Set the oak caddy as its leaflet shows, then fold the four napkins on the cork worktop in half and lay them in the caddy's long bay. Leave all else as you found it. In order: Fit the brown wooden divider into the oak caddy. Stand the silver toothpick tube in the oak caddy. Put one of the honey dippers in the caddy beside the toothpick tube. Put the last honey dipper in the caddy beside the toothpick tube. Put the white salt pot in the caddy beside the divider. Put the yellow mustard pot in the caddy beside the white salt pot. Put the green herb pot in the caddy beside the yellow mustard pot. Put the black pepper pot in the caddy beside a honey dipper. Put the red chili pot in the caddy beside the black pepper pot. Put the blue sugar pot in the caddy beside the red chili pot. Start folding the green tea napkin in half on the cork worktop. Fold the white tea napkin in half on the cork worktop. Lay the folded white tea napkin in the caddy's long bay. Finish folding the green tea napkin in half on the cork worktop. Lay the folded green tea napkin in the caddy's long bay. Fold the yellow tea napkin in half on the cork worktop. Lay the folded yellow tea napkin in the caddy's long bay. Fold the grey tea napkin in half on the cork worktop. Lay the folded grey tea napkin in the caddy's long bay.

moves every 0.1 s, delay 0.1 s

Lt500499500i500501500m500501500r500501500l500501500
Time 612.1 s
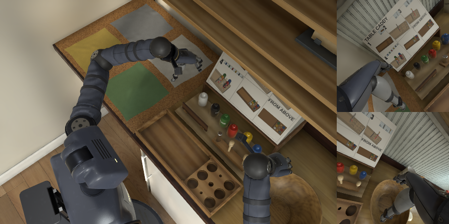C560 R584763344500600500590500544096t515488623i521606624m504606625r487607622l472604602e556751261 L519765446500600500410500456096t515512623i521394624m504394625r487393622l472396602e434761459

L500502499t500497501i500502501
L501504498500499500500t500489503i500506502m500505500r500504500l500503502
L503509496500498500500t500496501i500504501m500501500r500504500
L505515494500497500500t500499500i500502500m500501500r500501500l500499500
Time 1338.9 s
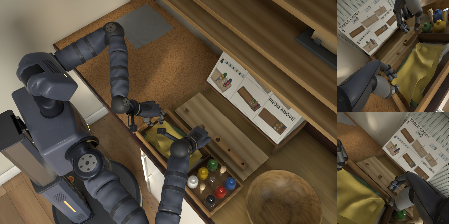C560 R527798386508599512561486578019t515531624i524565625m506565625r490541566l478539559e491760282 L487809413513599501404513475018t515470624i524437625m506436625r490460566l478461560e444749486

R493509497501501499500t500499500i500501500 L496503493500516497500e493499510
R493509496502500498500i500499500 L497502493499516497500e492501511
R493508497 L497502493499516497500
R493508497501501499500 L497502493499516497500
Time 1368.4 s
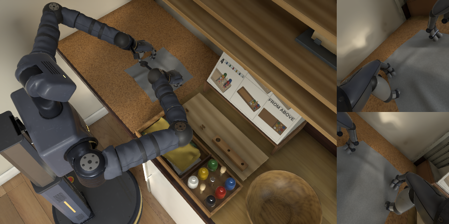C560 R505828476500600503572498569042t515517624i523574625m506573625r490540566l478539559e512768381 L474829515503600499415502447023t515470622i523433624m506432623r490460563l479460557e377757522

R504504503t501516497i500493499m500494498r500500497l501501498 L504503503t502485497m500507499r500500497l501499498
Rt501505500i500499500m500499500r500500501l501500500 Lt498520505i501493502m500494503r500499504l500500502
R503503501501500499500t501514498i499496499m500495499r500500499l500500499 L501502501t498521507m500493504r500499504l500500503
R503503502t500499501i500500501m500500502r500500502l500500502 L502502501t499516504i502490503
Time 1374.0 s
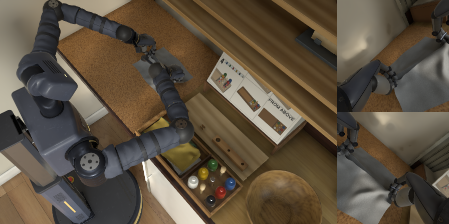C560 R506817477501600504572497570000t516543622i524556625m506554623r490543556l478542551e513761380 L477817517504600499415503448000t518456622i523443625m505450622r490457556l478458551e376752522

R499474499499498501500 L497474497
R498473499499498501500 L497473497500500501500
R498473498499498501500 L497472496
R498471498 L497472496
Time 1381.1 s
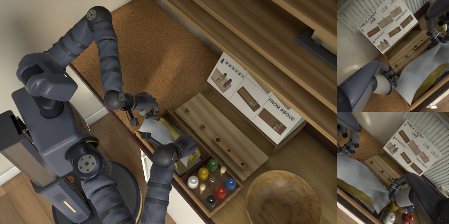C560 R514784371503600507566493575000t516543622i524556625m506554623r490543556l478542551e480760274 L483784409507600501415506449000t518457622i523443625m505451623r490457556l478458551e438716471

hold
hold
R500500500501500500500
hold
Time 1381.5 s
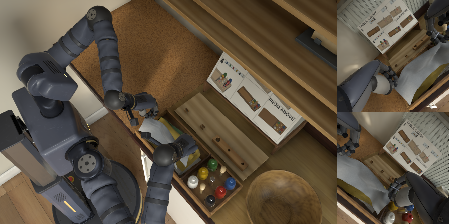C560 R514784371503600507565493575000t516543622i524556625m506554623r490543556l478542551e480761274 L483784409507600501415506449000t518457622i523443625m505451623r490457556l478458551e438716471

R499501499500500500500 L500502500500501500500e503506503
R498503499499501500500 L501504501500502500500e505511506
R497507498498501501500 L503507502500504500500e505514508
R496509497498502502500 L503509503500506500500e504514509
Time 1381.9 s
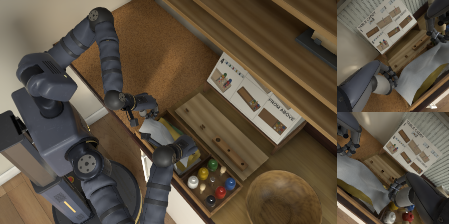C560 R513785371503600506566493575000t516543622i524556625m506554623r490543556l478542551e479761274 L483786409507600501413506450000t518457622i523443625m505451623r490457556l478458551e439718472

R495511496498502502500 L504511503500507500500e503512509
R495512497498502502500 L504512502500506499500e502509507
R496512498 L502512502500504499500
R498511499499501501500 L501512502500503500500
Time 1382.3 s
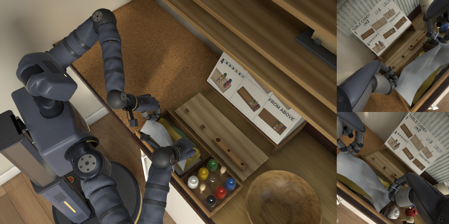C560 R511791369500600503568498573000t516543622i524556625m506554623r490543556l478542551e478761273 L485791410508600500409507459000t518457622i523443625m505451623r490457556l478458551e441724476

R500511500 L501511501
R502511502 L502510501500500500500
R504510503501500499500 L503510502500499500500
R506510504501499498500 L504510503500498499500
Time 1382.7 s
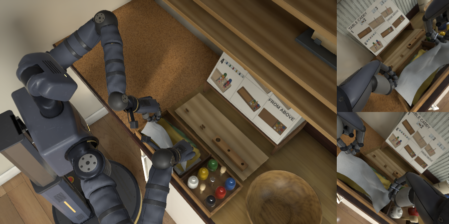C560 R512795370499600503569498573000t516543622i524556625m506554623r490543556l478542551e478761273 L485795410507600500409507460000t518457622i523443625m505451623r490457556l478458551e442726476

R507510505501499498500 L504510505501498499500
R508510507502499498500 L504510505501498499500
R508509507 L505510505500498499500
R508509506502500498500 L505510505500498499500
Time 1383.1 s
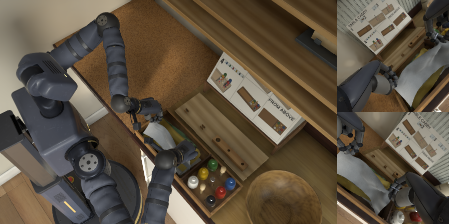C560 R515800373502600505568495574000t516543622i524556625m506554623r490543556l478542551e479760274 L488800412509600501410508457000t518457622i523443625m505451623r490457556l478458551e443729476

R508510506502500498500 L505509505500498499500
R507510506502499498500 L505509504501498499500
R507509506502499498500 L505510505501498499500
R507509506 L505510505501498499500
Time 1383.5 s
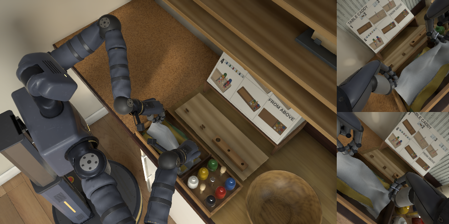C560 R518804375504600508567491574000t516543622i524556625m506554623r490543556l478542551e481760275 L490804414510599502411510455000t518457622i523443625m505451623r490457556l478458551e444731476

R508510507502500499500 L505510505501498498500
R508510507502500498500 L506510505e503511502
R507510506502499498500 L505510504501499499500e504516504
R507509506502499498500 L505510505501498498500e504517504
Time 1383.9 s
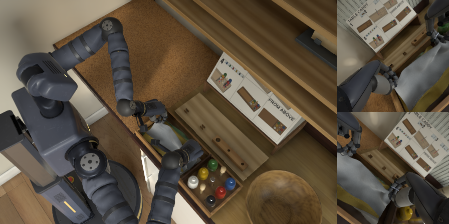C560 R522809378506599511566488574000t516543622i524556625m506554623r490543556l478542551e484761276 L493809417512599504413512452000t518456622i523443625m505451623r490457556l478458551e446737477

R507509506 L505509504e503515504
R507509506502500499500 L505509505501499498500e503517503
R506509506502500498500 L505509504501499498500e502514504
R506509505 L504509504501499498500e502514502
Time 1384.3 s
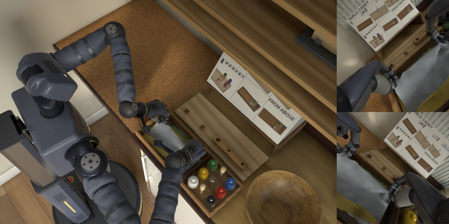C560 R525812381508599513566485574000t516543622i524556625m506554623r490543556l478542551e486761278 L495812418514599505414515451000t518456622i523443625m505451623r490457556l478458551e447742478

R506509505502499498500 L504509504501499498500
R506508505 L504509504501499498500
R505507504501500499500 L504508503
R504506503501500499500 L503506503501499499500
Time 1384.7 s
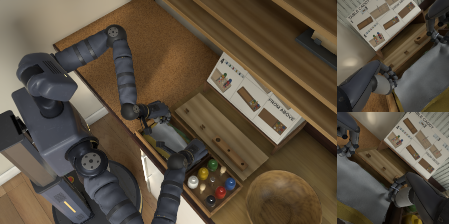C560 R528816383510598515564482574000t516543622i524556625m506554623r490543556l478542551e488762279 L497816420517598507415518450000t518456622i523443625m505451623r490457556l478458551e448746478

R503504503 L502504502
R502502502 L501502501
hold
hold
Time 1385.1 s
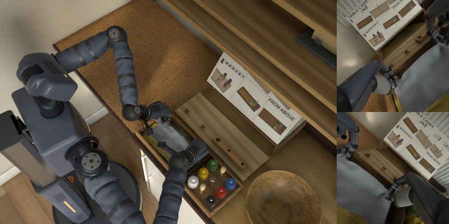C560 R529817384511598516564481574000t516543622i524556625m506554623r490543556l478542551e489762280 L498818421517598508416519450000t518456622i523443625m505451623r490457556l478458551e448748478

L500500500
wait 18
R500501501 L500500501
R501501501501500499500 L501501501500500499500
R503502502 L502502502
R504503503501500499500 L503503503501500499500
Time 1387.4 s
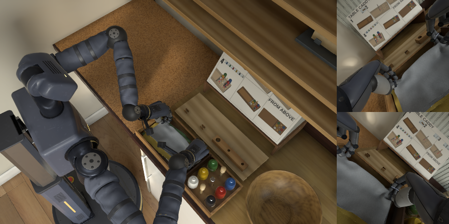C560 R529818384511598517564480574000t516543622i524556625m506554624r490543556l478542551e489762281 L498818421518598508416519450000t518456622i523443626m505451623r490457556l478458551e448748478

R505503505501500499500 L504503504501500499500
R505503505501500499500 L505504504501500498500
R505503504501500499500 L504503504
R504503503 L503503503
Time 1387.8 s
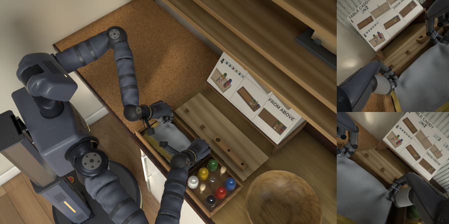C560 R532819386513598518564478574000t516543622i524556625m506554624r490543556l478542551e491763282 L500819423520598509416522450000t518456622i523443626m505451623r490457556l478458551e448749478

L502502502
R501501501 L502501502
hold
hold
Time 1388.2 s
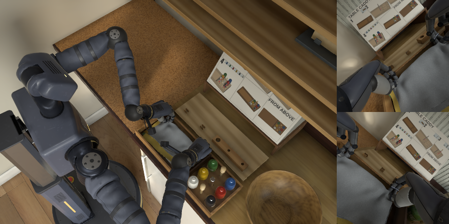C560 R533820387513597518564478574000t516543622i524556625m506554624r490543556l478542551e492763283 L501820424520598509416522450000t518456622i523443626m505451623r490457556l478458551e448749479

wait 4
R500499500t502517493i498489496m499493497l500500501 Lt500483493
Rt501510496i499492497m500496498r500498502l500500502 Lt499491496i499509497m501500499r500501502l501501502
R499499500t499498501i500499500m500502501r500499505l501498507 Lt498503501i500502499m501494502r500502507l500501503
R499499500t499492502i500502500m501504502r500498509l501498504 L499499500t497508502i500499500m501491503r500502505l500502505
R499498500t499490502i499505500m500507502l501498506 Lt496511502i500496500m501490503r500501503l500501503
Rm500505501 L500499500m500493501r500500502
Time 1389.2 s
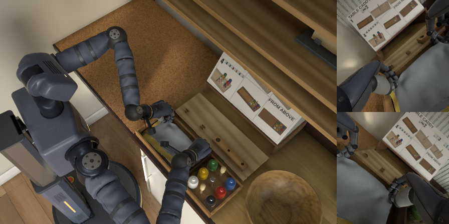C560 R532819387513597518564478574006t515537624i524558625m506558625r490540564l478539557e492763283 L501820424520598509416522450006t516463624i524442625m506442625r490459562l478460556e448749479

R499499499t500494500i500505500m500505500r500500502 L500499500t499506500i500495500m500495500r500500502l500500502
R499499499t500497500i500502500m500502500 Lm500498500r500500502
R499498500t500497500i500503500m500503500 L499498499t500503500i500497500m500498500r500500502
R500497501 L500497500r500500502l501500502
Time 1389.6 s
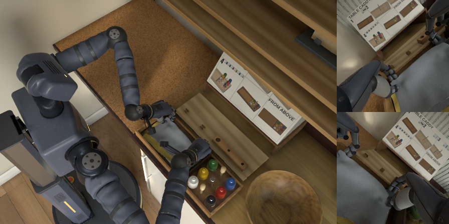C560 R532819386513597518564478574015t515532624i524562625m506562626r490540566l479539559e491763282 L501820424520598509416522450016t515469624i524438625m506438625r490460564l478460557e448749479

R500496501t500498500i500502500m500502500 L501496501t500502500i500498500m500498500r500500502
R501495501 L501495501
R501493501t500498500i500501500m500502500 L501493501t500501500m500498500l500501501e499492499
R501491501499500501500i500501500m500501500 L501491502i500499500
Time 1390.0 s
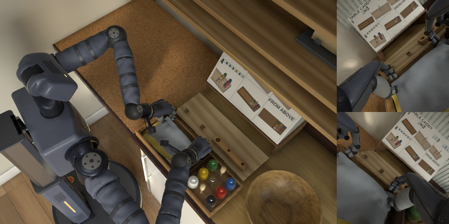C560 R533817387513597518564478574020t515529624i524564625m506564626r490540566l479539559e491763282 L501817424520598509416522450020t515471624i524436625m506436625r490460566l479461559e447747479

R501490501t500498500i500502500m500502500 L502489501499500501500t500502500i500498500m500498500
R501489501 L501488501
R500487500499500501500t500497500i500503500m500503500 L500487501499500501500t500503500i500497500m500498500
R499485500m500502500 L498485499499500502500i500498500m500498500
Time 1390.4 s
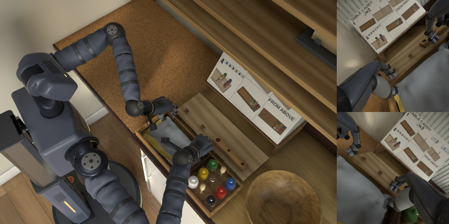C560 R533813387512598517564479574024t515528624i524566625m506566626r490540566l479539559e492762283 L502813424519598508416521450024t514472624i524434625m506434625r490460566l478461560e446745480

R498485499499500501500t500497500i500503500m500502500 L498485499t501503500i500498500m500497500
R498486499499500501500 L498486499m500498500
R498489499498500501500m500501500 L498488499500500501500i500499500
R499492499 L499492500i500499500
